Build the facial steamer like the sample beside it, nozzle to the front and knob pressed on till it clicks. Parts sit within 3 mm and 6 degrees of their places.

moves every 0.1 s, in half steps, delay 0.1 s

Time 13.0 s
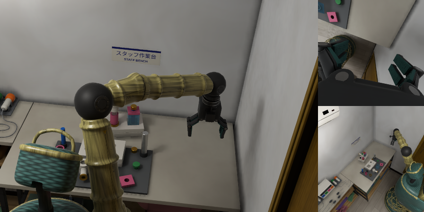C536 R565780597500600500600500501112e466704532

hold
R485504505e498496490
R464510512e495492476
R465510510e503488468
R483502506e519484465
Re532480465
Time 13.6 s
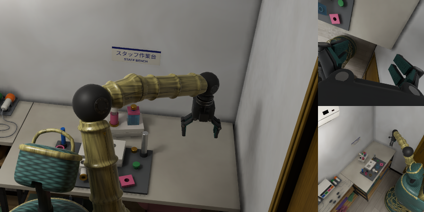C536 R559782599501600500600499501112e466703527

R500500500e533482467
R469508510500508500500e497496484
R429518524500522500500e456510500
R432518525500520500500e470504492
R469508510e512490474
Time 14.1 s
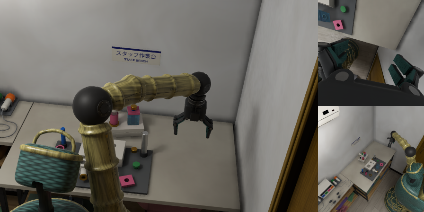C536 R550785603501600500600499491112e466701522

Re538482467
R502500499501502502489e537484470
R460510514500514500500e492500493
R420522528500528500481e454510506
R420522528500528500500e464506499
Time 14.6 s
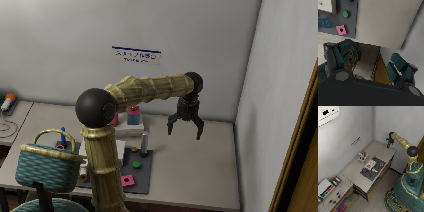C536 R543787605500600500598500482098e469699517

R459512512e489500494
Re502498495
hold
hold
R498498501
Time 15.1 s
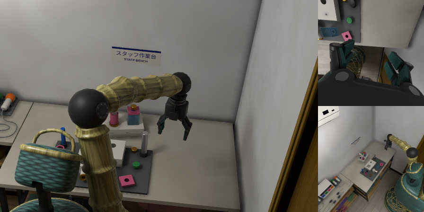C536 R535790608500600500596500473090e464700516

hold
hold
R500500500500500500460
R500500500500500500460
R500500500500500500460
R500500500500500500468
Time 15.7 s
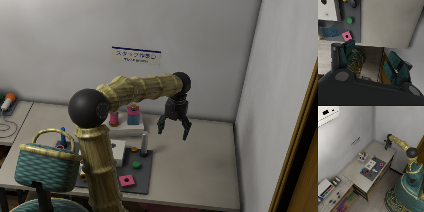C536 R536790608500600500596500473068e465700516

hold
hold
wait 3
R500496500
R505482506
R511468515500496500500
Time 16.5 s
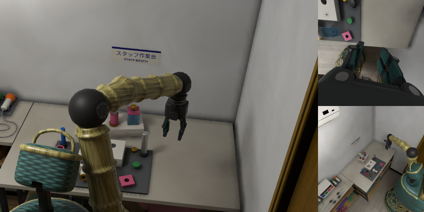C536 R536789608500600500596500473048e465700516

R516458521500494500500
R517452523500494500500
R517448523500494500500
R518448525
R520448524500496500500
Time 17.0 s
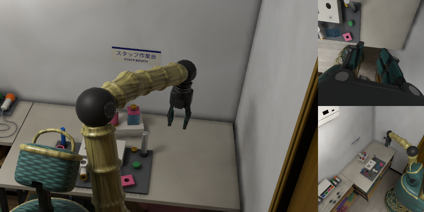C536 R540777613500600500597500477048e470699518

R520450524500494500500e522502514
R518450525500494500500
R516448526500494500500
R520448524500494500500
R521450521500494500500
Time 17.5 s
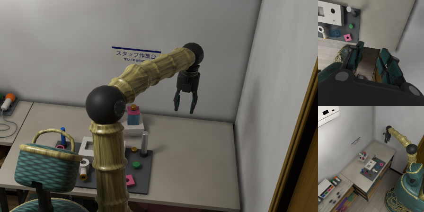C536 R546762621500600500598500483048e479699522

R516454521500494500500
R514460520
R509470516502496499500
R506482508
R503492503
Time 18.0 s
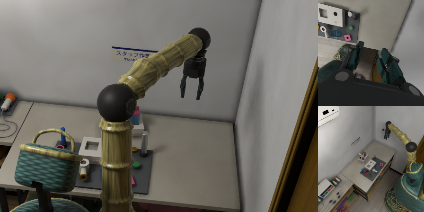C536 R550751625500600500599500487048e484699525

hold
hold
hold
R497498499
hold
hold
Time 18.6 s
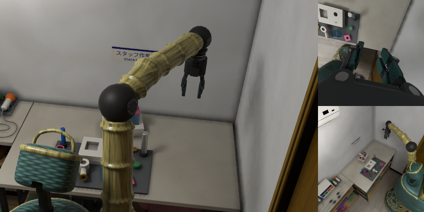C536 R550750626500600500599500487048e485699525

R497498499
hold
hold
hold
R487508486500504500500
R473518471500506500500e462496480
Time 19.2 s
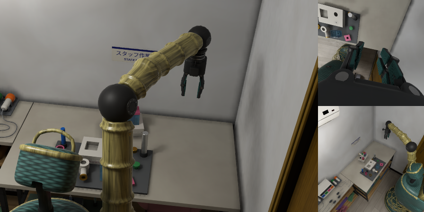C536 R550751626500600500599500487048e485699525

R464522459500508500500
R460526457500510500500
R462532456500510500500
R461532454498510501500
R467526462498508501500e451504479
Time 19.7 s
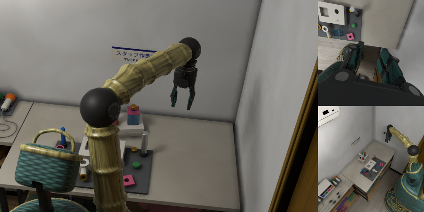C536 R540758614500600500598500478048e473698516

R483514482
R497504497
R503500501500500500500
hold
hold
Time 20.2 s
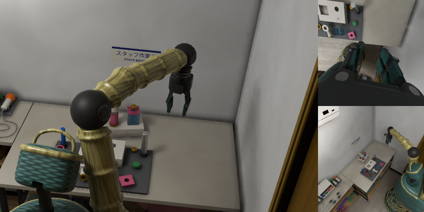C536 R537761611500600500597500476048e466699514

hold
R501498502
R507484510500498500500
R512468521500494500500
R518460529500492500500
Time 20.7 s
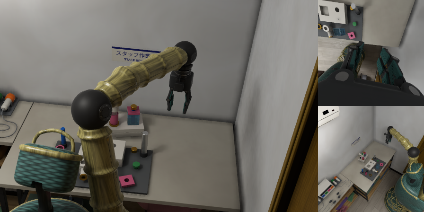C536 R538758612500600500597500477048e467699514

R520456535500492500500
R519452535500494500500
R519452535500494500500
R520452535500492500500
R522452534500492500500
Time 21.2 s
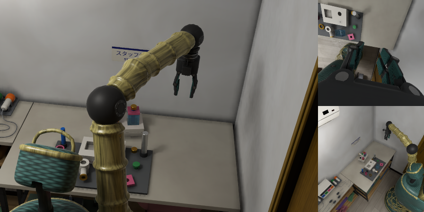C536 R543746622500600500599500484048e477699521

R520452535500492500500e535508532
R519452535500492500500e534510535
R519452535500492500500e538510535
R520452535500492500500e541512536
R522452534502492499500e544514537
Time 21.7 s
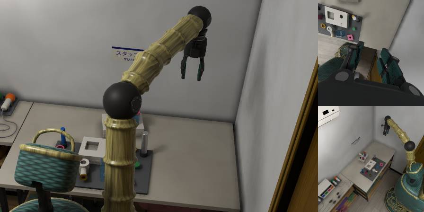C536 R549731632500600499600500492048e490702532

R520452535502492499500e544518539
R520452533500492500500e547520544
R519452535501492502500e549524548
R519452537501492502500
R519454535500492500500
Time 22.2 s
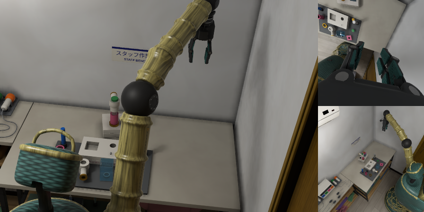C536 R554718641500600500600500499048e500706542

R514464526500494500500e553532544
R508478518500496500500e552522522
R506488508e561510498
R501490502502498499500e562502482
R499492498e539498484
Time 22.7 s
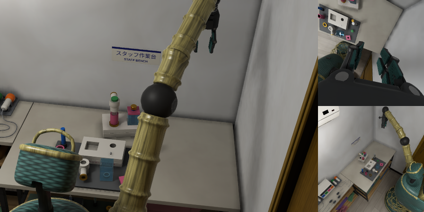C536 R558712646501600499600499504048e516713550

hold
hold
hold
hold
hold
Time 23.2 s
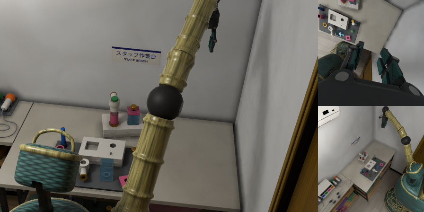C536 R557711646501600500600499504048e521713548

R500500500
hold
hold
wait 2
R488508484500504500500
R475518465500508500500
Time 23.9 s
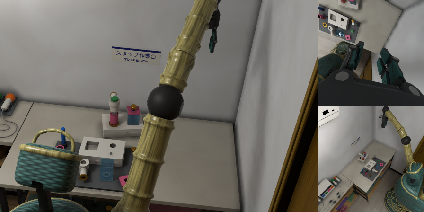C536 R558711646501600500600499504048e521713548

R465520448502510499500
R461524445502510499500
R463532449500510500500
R466534450500510500500
R465532448500512500500
